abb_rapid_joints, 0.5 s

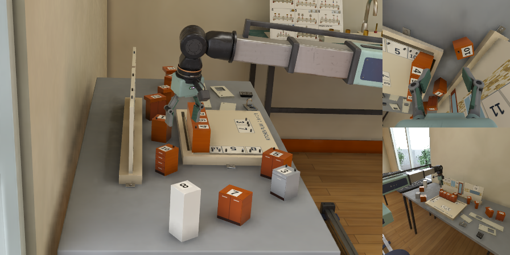R joints 0 96 138 128 -8 -92 -116, 788 -30 113, 7 -14 -99, 90 44 0, 70. Torso joints 662. Camera 896 1551 717, -8 -93 -37, -100 6 5
MoveAbsJ [-0.2,95.6,138.3,127.7,-8.1,-91.7,-116.4], vmax, fine, tool0;
g_MoveTo 70.3;
Set_torso [662.4];

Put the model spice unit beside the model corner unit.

MoveAbsJ [-4.0,93.9,144.5,133.9,-11.7,-84.4,-128.5], vmax, fine, tool0;
